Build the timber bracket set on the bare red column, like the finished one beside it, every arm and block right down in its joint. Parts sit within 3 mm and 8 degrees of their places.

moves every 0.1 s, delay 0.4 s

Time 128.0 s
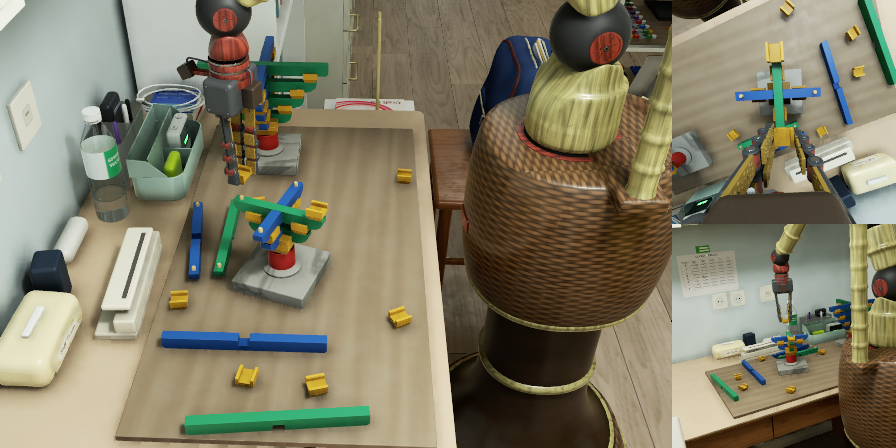C537 R460677523502600500462501407029e541542535

R501504501
hold
hold
hold
R502502501
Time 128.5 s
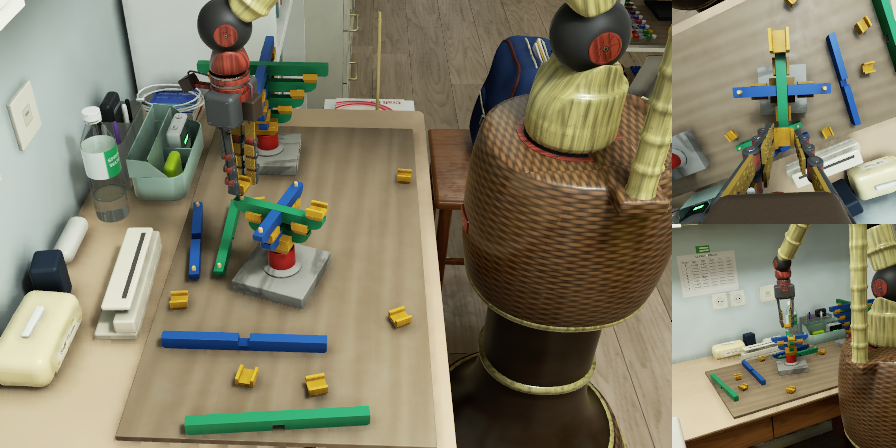C537 R459683524501600500463501407029e538545536

R502505501500499500500
R502505501
R501503501
R501501501
R501500501
hold
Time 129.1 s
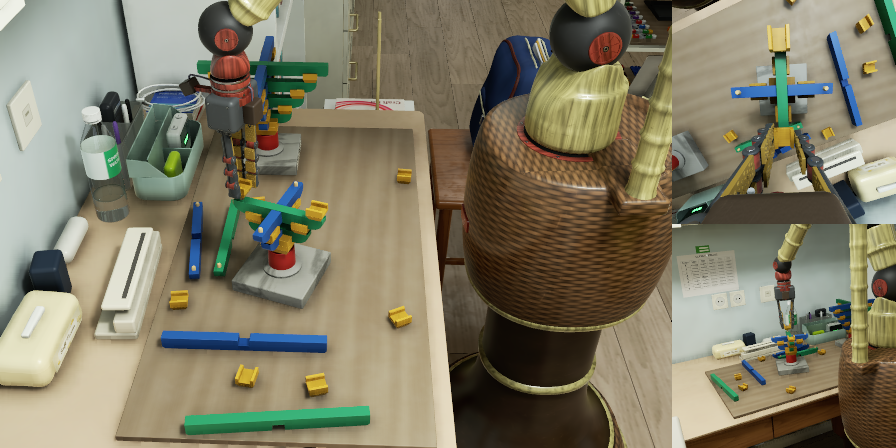C537 R459684524501600500463500407029e537546536

hold
R501500501500500500512
hold
hold
hold
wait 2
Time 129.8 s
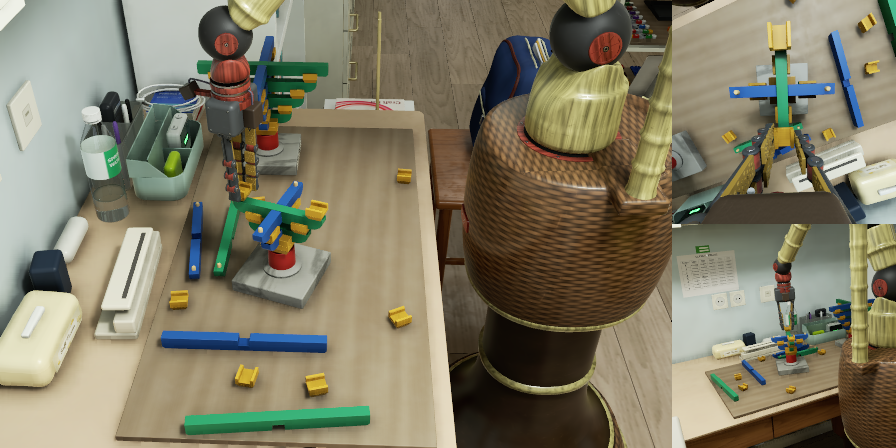C537 R459686524501600500463501407029e536546536

R501493501
R501485501
R501477497
R503472489500499500500
R503476476500498500500
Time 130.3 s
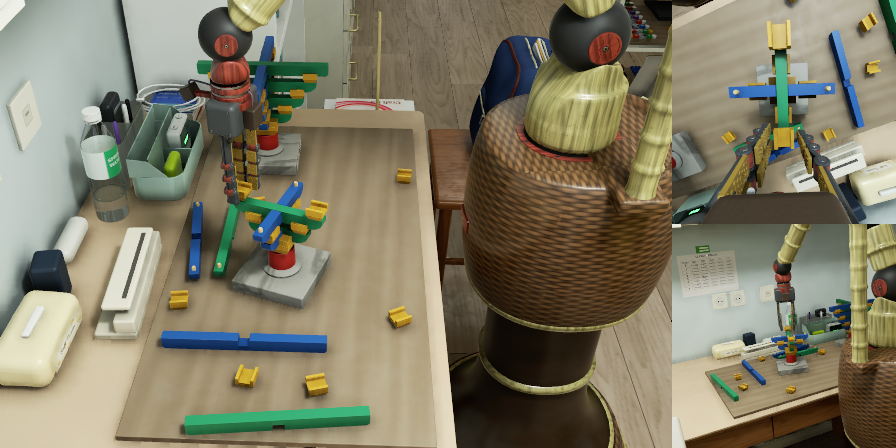C537 R459687524501600500463501407041e536547536

R504486462500497500500
R505498454500496500500
R505505452500496500500
R505509453499497500500
R506512454499497500500
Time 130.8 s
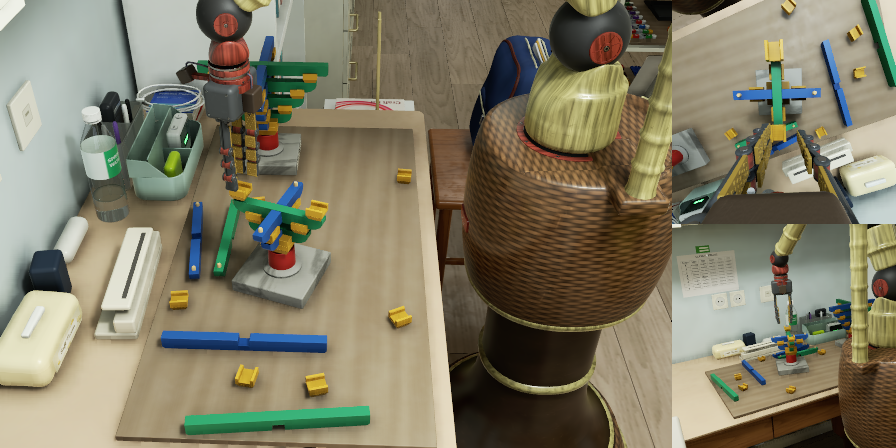C537 R460676519501600500465501406041e541542534

R506515455499497500500
R506517455499497500500
R505519456499496500500
R505521458499496500500
R504524459499497500500
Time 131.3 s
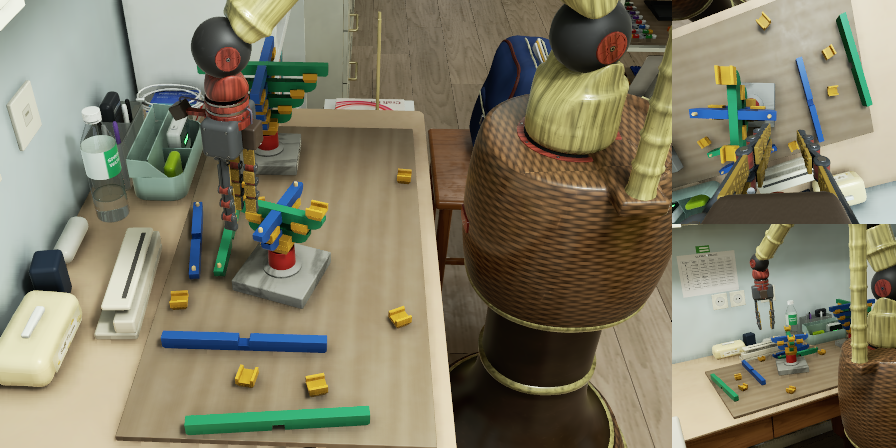C537 R462680494501600501471501404041e540545522

R504527461499498500500
R505531464499498501500
R504534468499497501500
R504536476
R502536486
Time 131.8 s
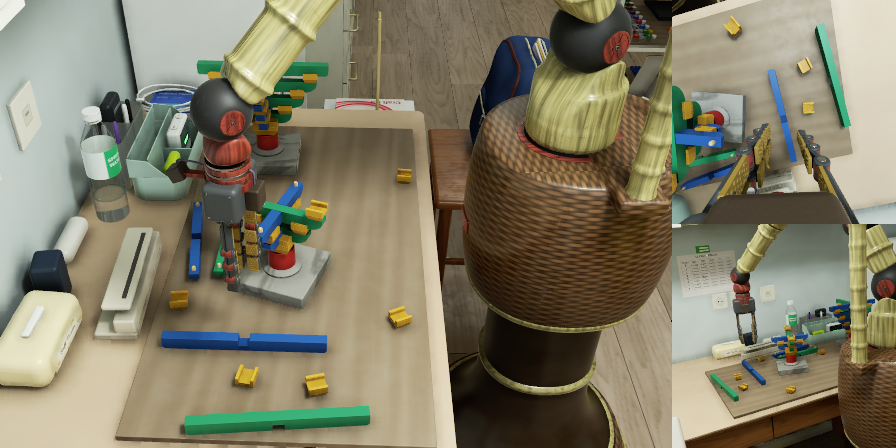C537 R464690472501600501476502403041e535555508

R502531495
R501522500
R501513501
R501507501
R500502501
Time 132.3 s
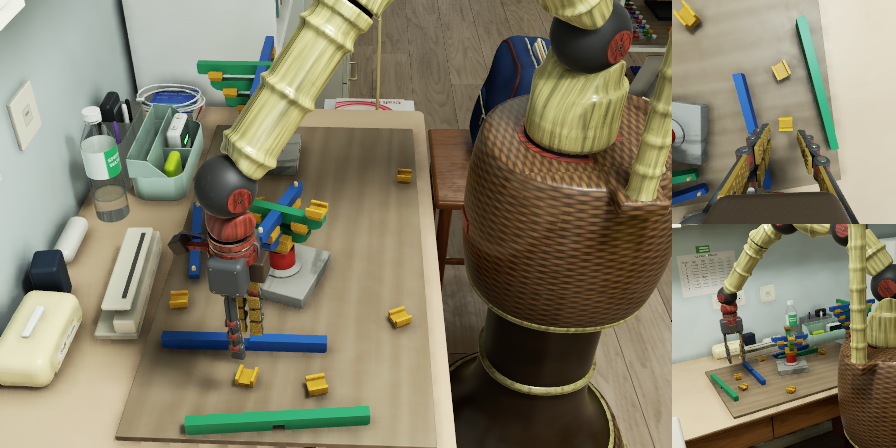C537 R466710455501600502480502402041e530569497

hold
hold
hold
R502506502
R502513502
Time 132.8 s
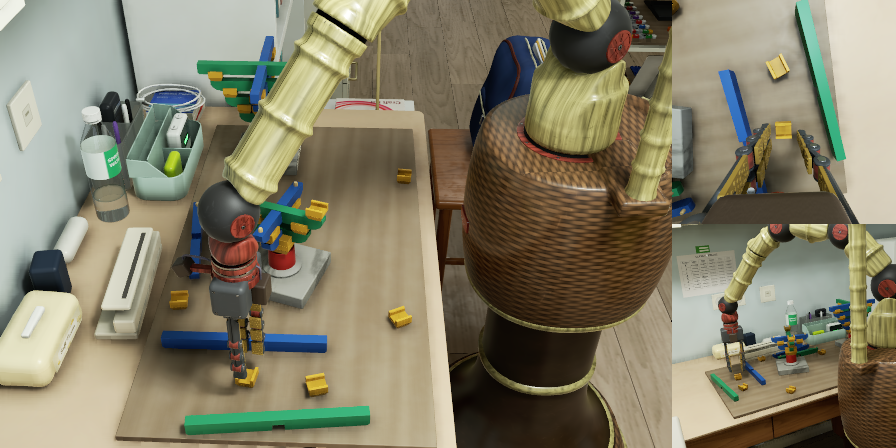C537 R466718454501600501480501402041e528574495

R502519502
R500518501499499500500
R501513501
R501505501
R501499500
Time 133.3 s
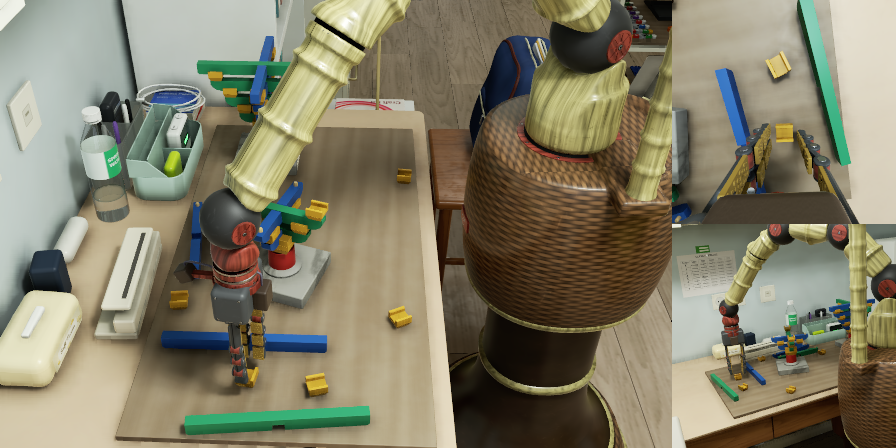C537 R466722455501600501480501402041e527576495

hold
hold
hold
R500498501500500500460
hold
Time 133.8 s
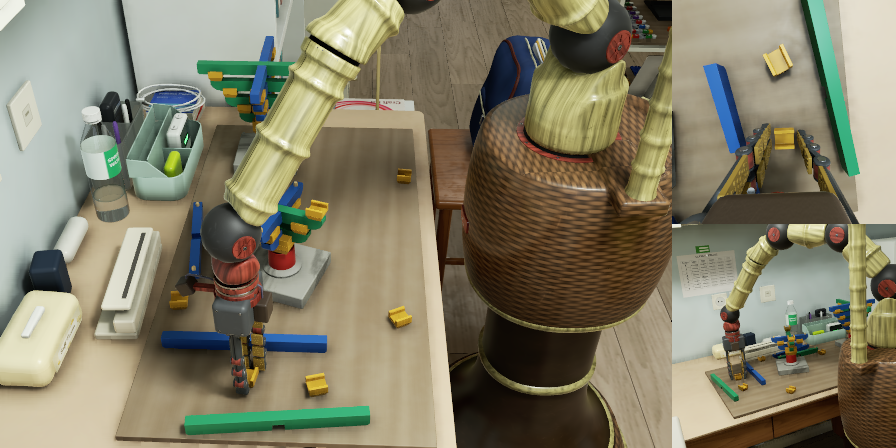C537 R466727455501600500481500402041e525580494

R501498501
hold
hold
hold
hold
hold
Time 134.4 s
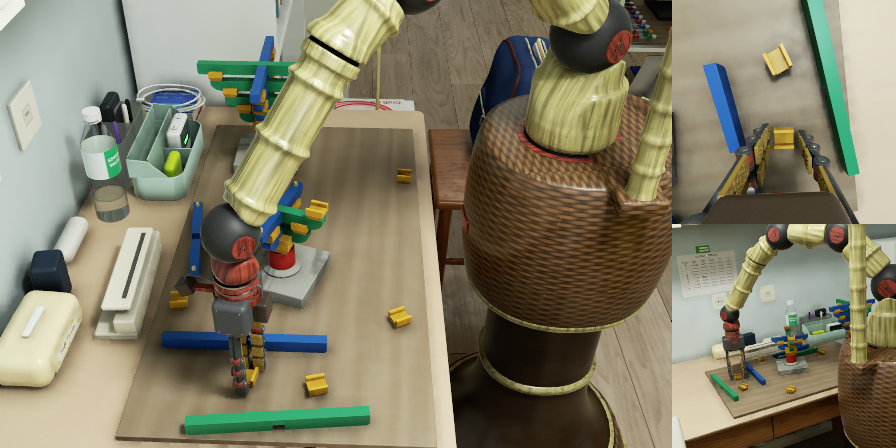C537 R466727455501600500481501402041e525580494

hold
hold
R501494501
R501487501
R501476502
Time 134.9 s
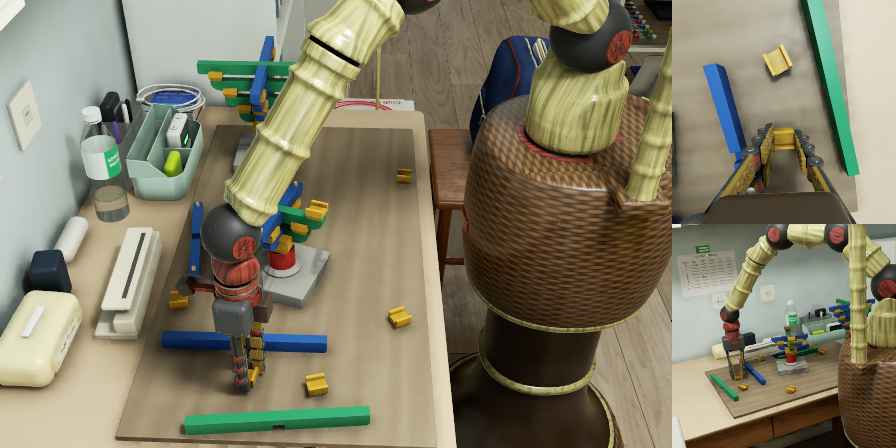C537 R466727455501600500481501402029e525580494

R501465503
R502457509500501500500
R503452517500502500500
R504451526500503499500
R504453532500504499500
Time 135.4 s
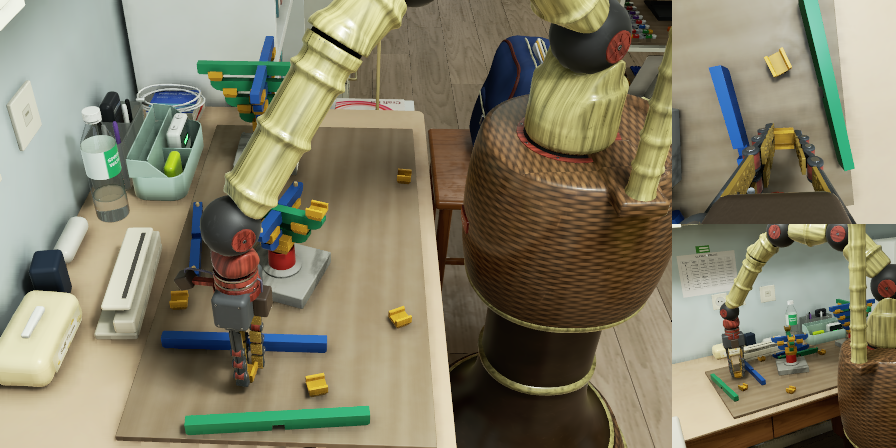C537 R466723455501600500481500402029e527577495

R504457537501504499500
R504461540501504499500
R504464543501505499500
R505466546501505499500
R505470546501505500500
